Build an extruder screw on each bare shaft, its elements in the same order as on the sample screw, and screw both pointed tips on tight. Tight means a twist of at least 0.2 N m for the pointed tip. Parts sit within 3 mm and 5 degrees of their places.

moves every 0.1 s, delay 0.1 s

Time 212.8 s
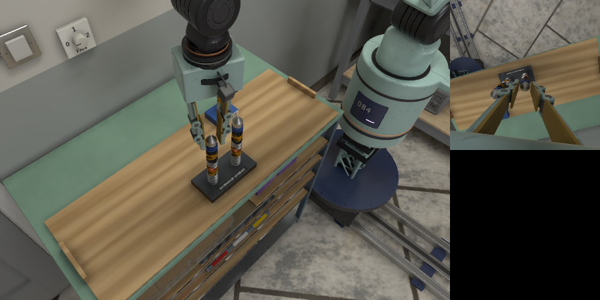C554 R494660374500600500409500459035e578519434

R500500500500459500500
R500500500500459500500
R500500500500459500500
R500500500500459500500
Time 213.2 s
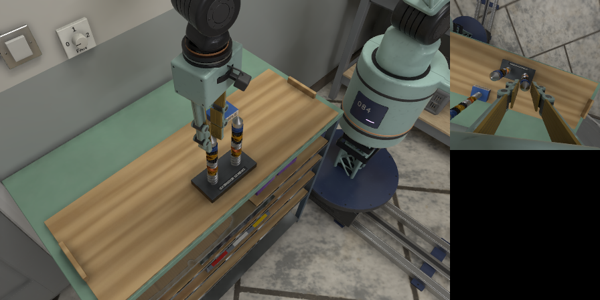C554 R494660374500600500449500414035e578519433

R500500500500459500500
R500500500500459500500
R500500500500459500500
R500500500500466500483
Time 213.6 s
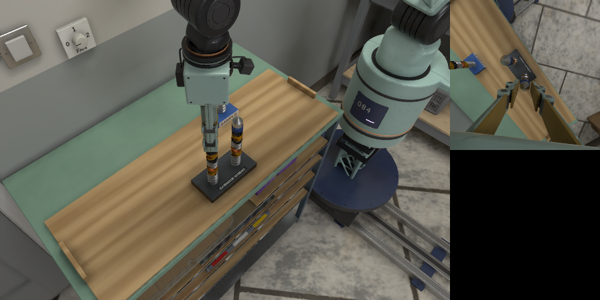C554 R494660374500600500507500400035e578519433

R500500500500481500500
hold
hold
hold
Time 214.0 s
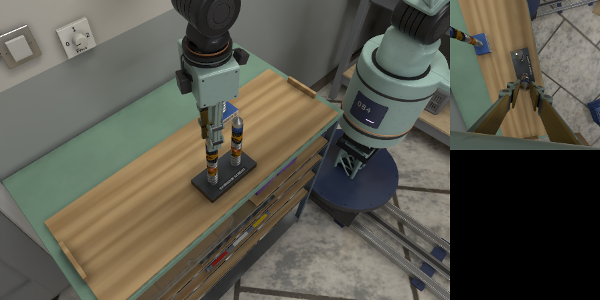C554 R494660374500600500538500408026e578518433

hold
R500500500500507500500
R500500500500522500490
R500500500500535500500
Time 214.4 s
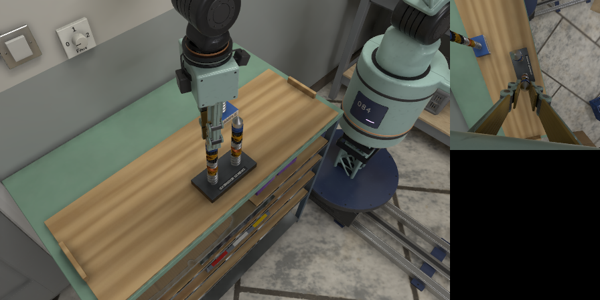C554 R494660374500600500531500405025e578518434

R500500500500540500500
R500500500500541500500
R500500500500541500500
R500500500500541500500
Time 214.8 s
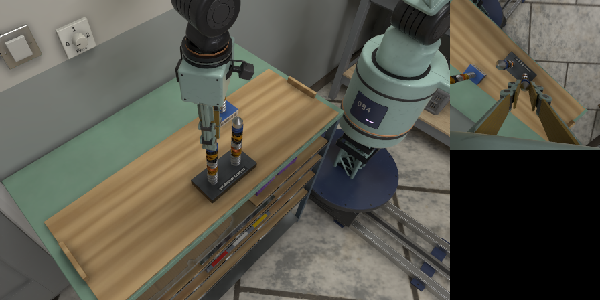C554 R494660374500600500472500404025e578519433

R500500500500541500500
R500500500500541500500
R500500500500541500500
R500500500500541500500
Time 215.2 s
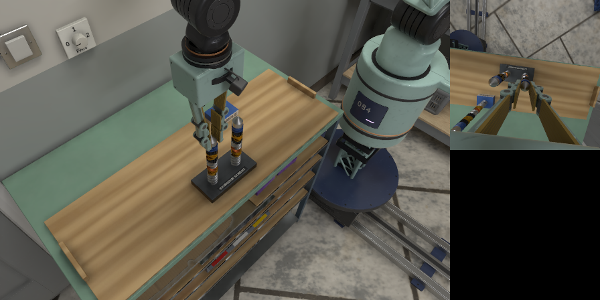C554 R494660374500600500422500437025e578519433

R500500500500541500500
R500500500500541500500
R500500500500541500500
R500500500500541500500
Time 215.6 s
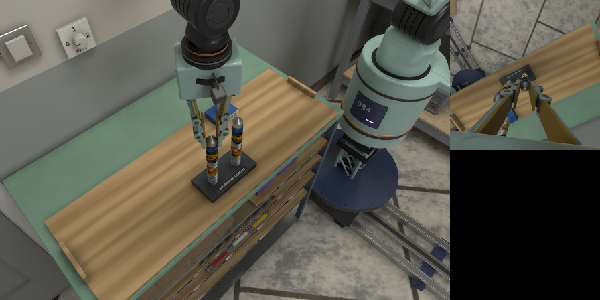C554 R494660374500600500400500493025e578519433

R500500500500540500500
R500500500500541500500
R500500500500541500500
R500499500500541500500
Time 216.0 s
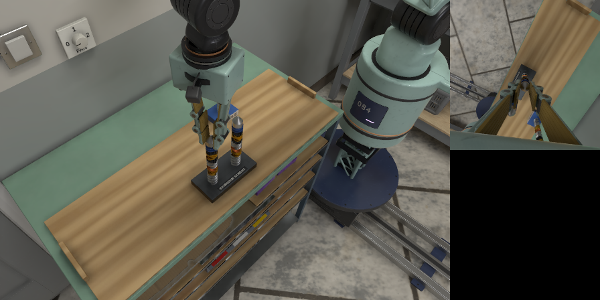C554 R494660374500600500414500551025e578519434

R500499500500541500500
R500499500500541500500
R500499500500541500500
R500499500500541500500
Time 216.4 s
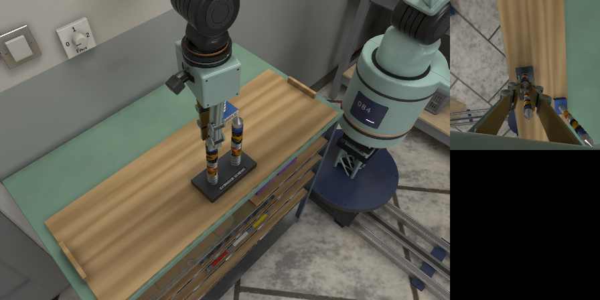C554 R494660374500600500459500591025e578519434

R500499500500541500500
R500499500500541500500
R500499500500541500500
R500499500500540500500
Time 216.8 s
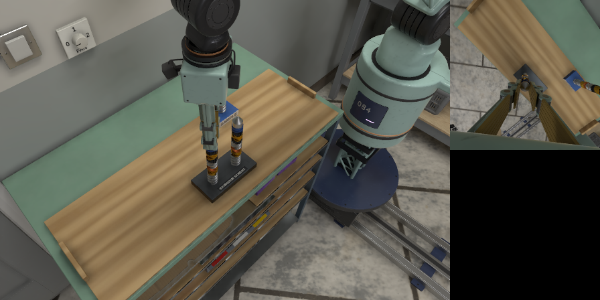C554 R494660374500600500519500598025e578518434

R500499500500540500500
R500499500500541500500
R500499500500541500500
R500499500500541500500
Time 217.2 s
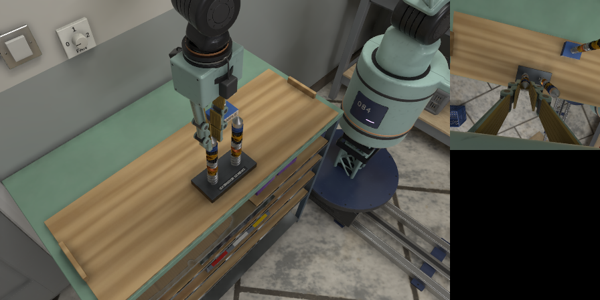C554 R494661374500600500571500570025e578518434

R500499500500541500500
R500499500500541500500
R500499500500541500500
R500499500500541500500
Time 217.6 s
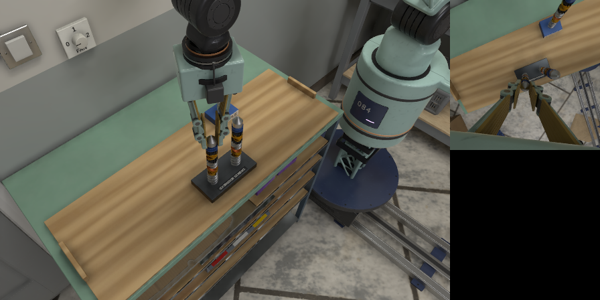C554 R494661374500600500599500517025e578518434

R500499500500541500500
R500499500500541500500
R500499500500541500500
R500499500500532500500
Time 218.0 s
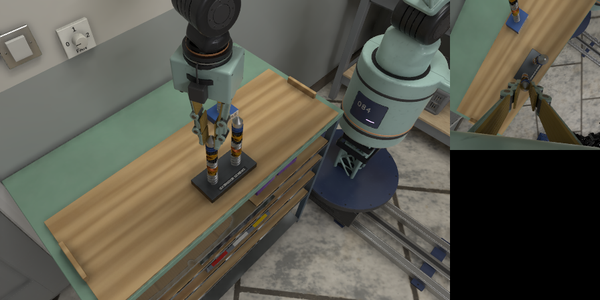C554 R494661374500600500590500457025e578518434

R500499500500516500500
hold
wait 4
R500500500
hold
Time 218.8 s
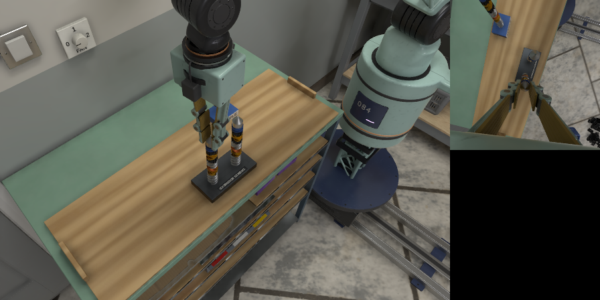C554 R494661374500600500579500439025e578518433

hold
R500500500500500500510
hold
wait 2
R500500500500491500500
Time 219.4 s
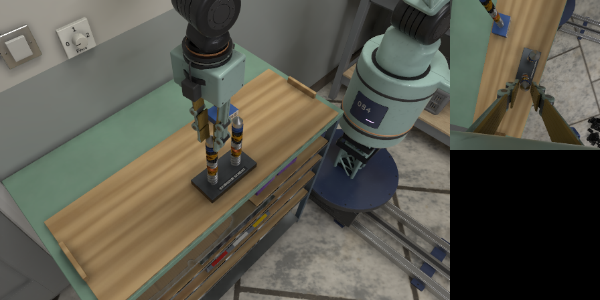C554 R494661374500600500579500439035e578519433

R500501500500475500500
R500501500500463500500
R500501500500459500500
R500500500500458500500
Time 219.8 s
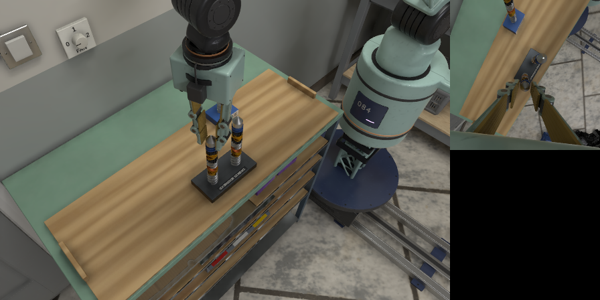C554 R494661374500600500594500466035e578519433

R500500500500458500500
R500500500500459500500
R500500500500460500500
R500500500500459500500
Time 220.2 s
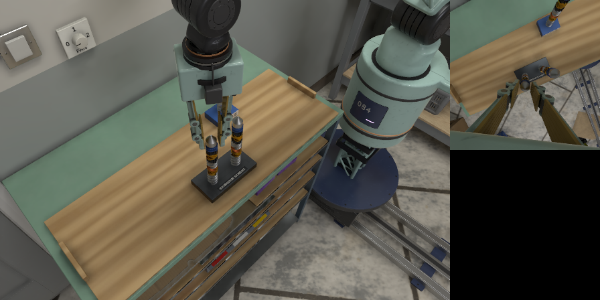C554 R494661374500600500596501527035e578519434

R500500500500459500500
R500500500501460500500
R500500500501460500500
R500500500500459500500
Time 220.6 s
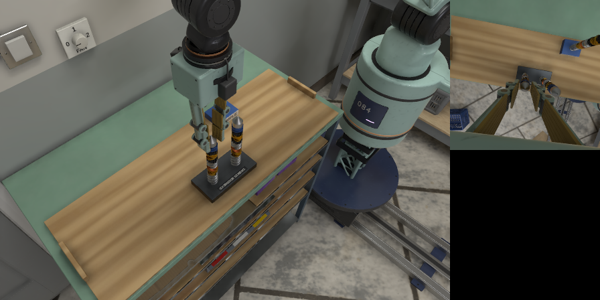C554 R494661374500600500564500577035e578519433

R500500500500459499500
R500500500500459500500
R500500500500459500500
R501499501500459500500
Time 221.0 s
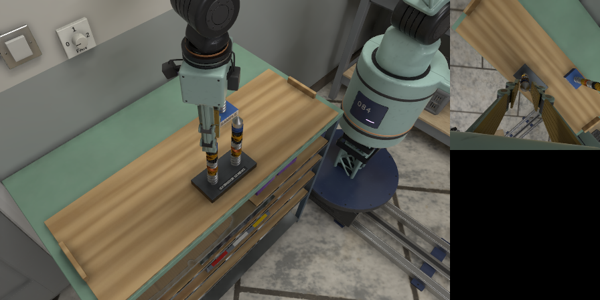C554 R493661374500600500508500600035e578519433

R500500500500459500500
R500501499500459500500
R500500500500459500500
R500500500500460500500
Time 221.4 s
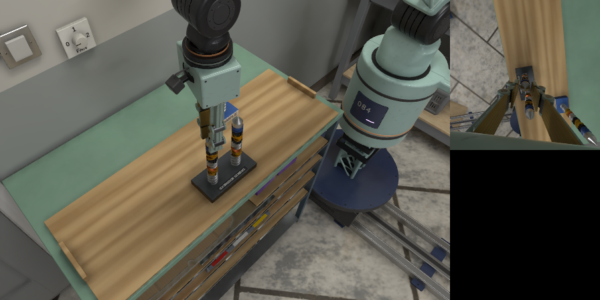C554 R494661374500600500449500586035e578519433

R500500500500460500500
R500500500500459500500
R500500500500459500500
R500500500500459500500
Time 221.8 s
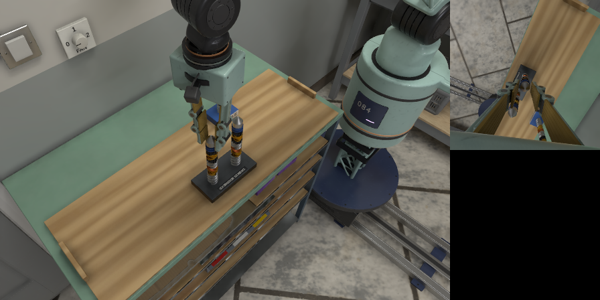C554 R494661374500600500409500542035e578519433

R500500500500459500500
R500500500500459500500
R500499500500459500500
R500500500500460500500
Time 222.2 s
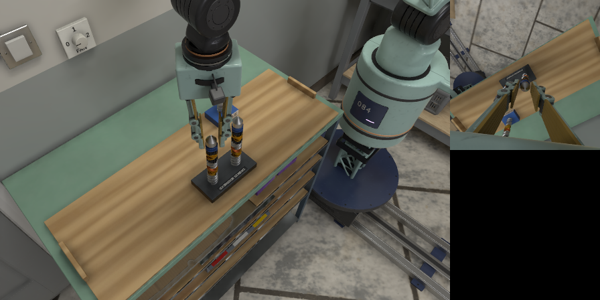C554 R494661374500600500402500482035e578519433

R500500500500460500500
R500500500500459500500
R500500500500459500500
R500500500500459500500
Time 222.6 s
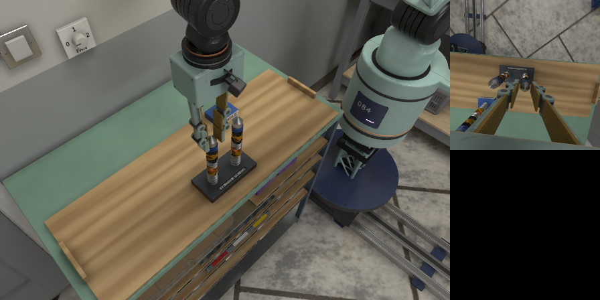C554 R494661374500600500429500429035e578519433

R500500500500459500500
R500500500500459500500
R500500500500459500500
R500500500500459500500
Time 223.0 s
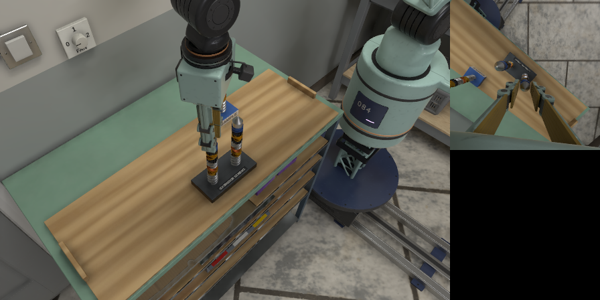C554 R494661374500600500483500401035e578519433

R500500500500460500483
R500500500500472500500
R500500500500488500500
hold
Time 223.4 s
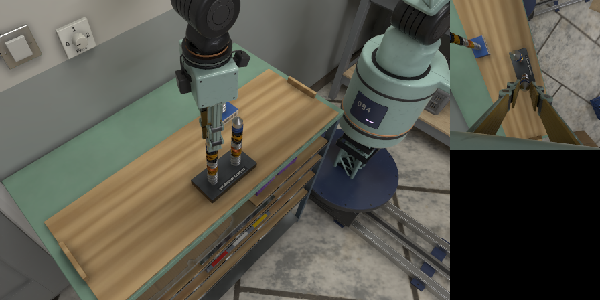C554 R494661374500600500536500407026e578519433

hold
R500500500500512500500
R500500500500529500490
R500500500500539500500
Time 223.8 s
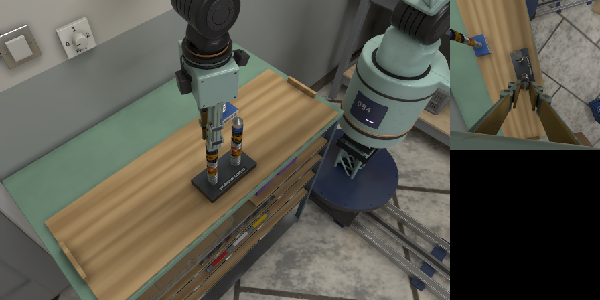C554 R494661374500600500532500405026e578519433

R500500500500541500500
R500500500500541500500
R500500500500541500500
R500500500500540500500
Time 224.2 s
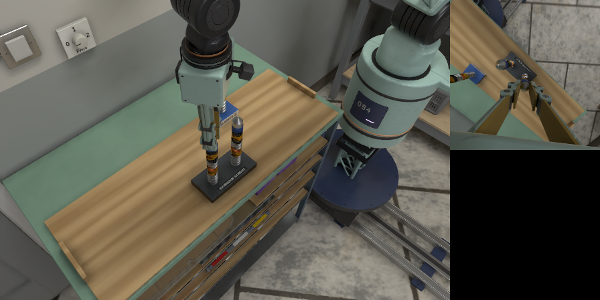C554 R494661374500600500474500404025e578519433

R500500500500541500500
R500500500500541500500
R500500500500541500500
R500500500500541500500
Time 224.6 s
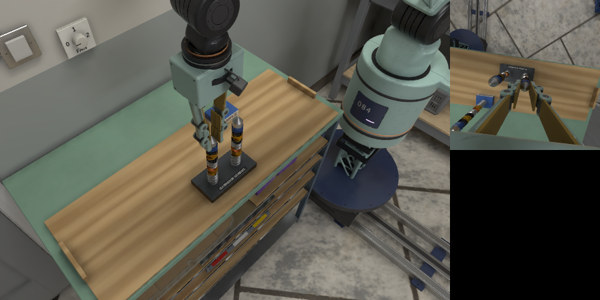C554 R494661374500600500423500436025e578519433

R500500500500541500500
R500500500500541500500
R500500500500541500500
R500500500500541500500
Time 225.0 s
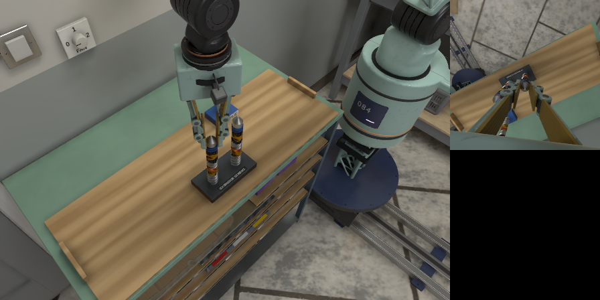C554 R494661374500600500400500491025e578519433

R500500500500540500500
R500500500501541500500
R500500500501541500500
R500500500500541500500
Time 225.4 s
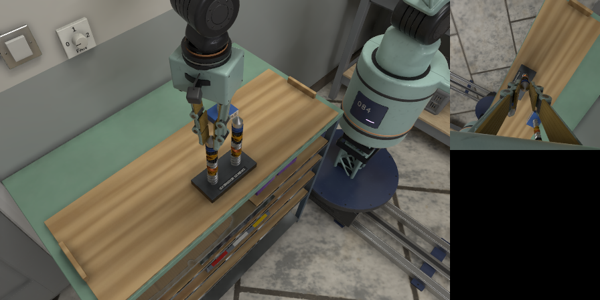C554 R493661374500600500413500550025e578519433

R500500500500541501500
R500499500500541501500
R500499500500541500500
R500499500500541500500
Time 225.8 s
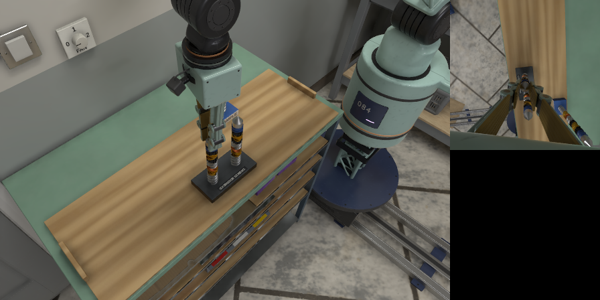C554 R493661374500600500458500591025e578519433

R500499500500541500500
R500499500500541500500
R500499500500541500500
R500499500500541500500
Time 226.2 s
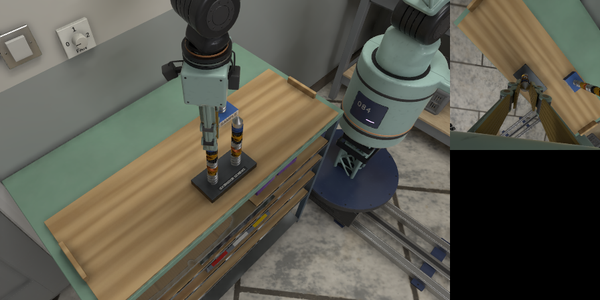C554 R493661374500600500517500599025e578519433

R500499500500540500500
R500499500500541500500
R500499500500541500500
R500499500500541500500
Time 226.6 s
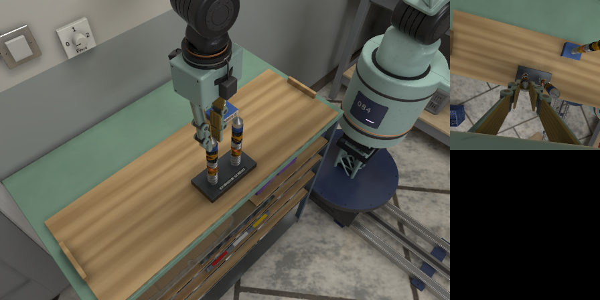C554 R493661374500600500570500571025e578519433

R500499500500541500500
R500499500500541500500
R500499500500541500500
R500499500500541500500
